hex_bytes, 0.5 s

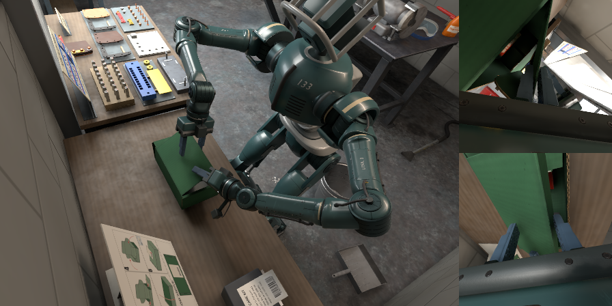R -33 740 613, -10 95 -29, 84 23 48, 55. L -5 748 535, -72 31 62, -50 -85 -15, 9. Base. Camera 1647, 10 77 64, 99 -13 0

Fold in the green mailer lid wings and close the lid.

81D87A8848877FC7E58387FC79780E77183091EFFF800800800
